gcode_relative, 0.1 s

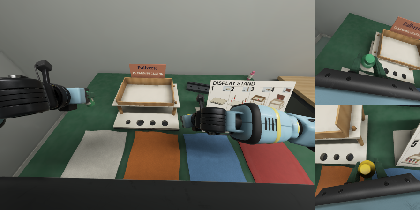R 464 -139 933, 56 12 -82, 21 -98 0, 37. L 467 295 1087, 76 6 -65, 7 -100 -1, 32. Base. Camera 161 2 1373, 67 1 -74, 2 -100 0

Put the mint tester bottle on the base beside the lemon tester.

T1 G91 G1 X5.0 Y13.6 Z-6.0 A-0.1 B-0.2 C-1.2 S21.6
T2 G91 G1 X3.3 Y-4.2 Z-12.2 A0.0 B-0.3 C-0.8 S17.5
